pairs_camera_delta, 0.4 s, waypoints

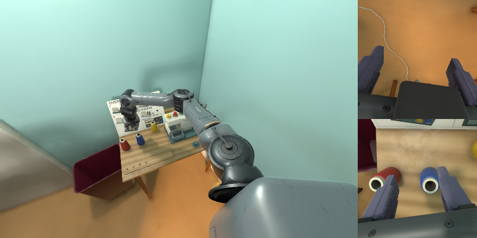R -325 55 839, -23 50 83, 82 -37 44, 58. L -302 610 511, 0 72 69, 7 -69 72, 94. Base. Head -86 44. Camera 803, 0 -72 -69

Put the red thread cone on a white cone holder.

R: position x=-75 y=+67 z=-20 rotation rx=-6.4 ry=+6.5 rz=-3.9 | L: position x=+0 y=+1 z=+0 rotation rx=+0.0 ry=+0.0 rz=-0.1 | base forward=+0 left=+0 turn_left=+0.0
